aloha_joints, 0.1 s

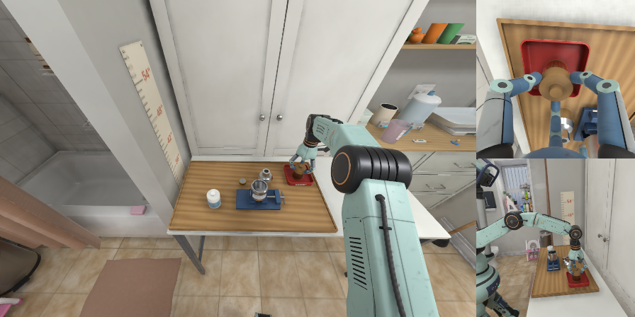R joints 0 50 53 0 68 -161, 652 0 948, 1 0 -100, -95 32 -1, 52, tips 0 -34 146, 29 17 146, -30 17 146. Torso joints 278. Base. Camera 54 223 1533, 72 12 -69, 16 -99 0
[-0.001, 0.880, 0.924, -0.004, 1.193, -2.817, 0.37, 0.000, -0.034, 0.146, 0.029, 0.017, 0.146, -0.030, 0.017, 0.146, 0.278, 0.000, 0.000, 0.000]

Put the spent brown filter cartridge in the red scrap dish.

[-0.002, 0.876, 0.924, -0.004, 1.197, -2.809, 0.43, 0.000, -0.041, 0.146, 0.035, 0.020, 0.146, -0.035, 0.021, 0.146, 0.278, 0.000, 0.000, 0.000]
